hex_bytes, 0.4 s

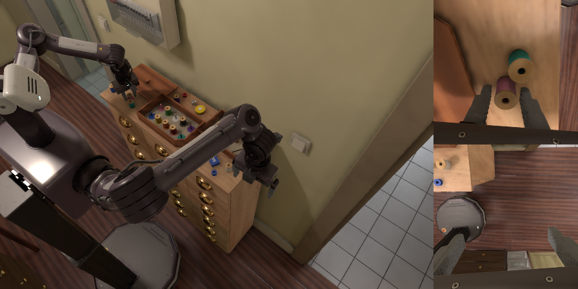R 90 808 409, 0 100 0, 81 0 -59, 110. L -448 1055 1014, -8 99 12, -83 0 -56, 37. Base. Camera 1087, -2 83 56, 100 2 0

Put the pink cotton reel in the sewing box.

8057FF801800800800000800800800800800800CA3800800800
